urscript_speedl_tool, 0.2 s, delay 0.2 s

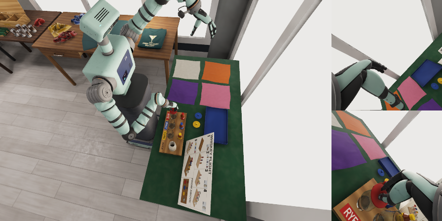R -4 990 556, 5 100 0, 100 -5 -2, 7, tips 13 28 104, 17 47 105, 4 47 105. L 149 469 677, 0 100 0, -97 0 23, 81, tips 13 10 103, 18 -89 104, 3 -90 105. Base. Camera 1129, -5 87 49, 100 6 0

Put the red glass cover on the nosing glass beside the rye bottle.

speedl(in_tool([-0.003, 0.000, 0.008, 0.00, 0.00, 0.00]), a=5) # right
rq_move(255) # right
set_thumb([0.000, 0.000, 0.000]) # right
set_index([0.000, 0.000, 0.000]) # right
set_middle([0.000, 0.000, 0.000]) # right
speedl(in_tool([0.000, 0.000, 0.000, 0.00, 0.00, 0.00]), a=5) # left
rq_move(0) # left
set_thumb([0.000, 0.000, 0.000]) # left
set_index([0.000, 0.000, 0.000]) # left
set_middle([0.000, 0.000, 0.000]) # left
set_base([0.000, 0.000, 0.00])
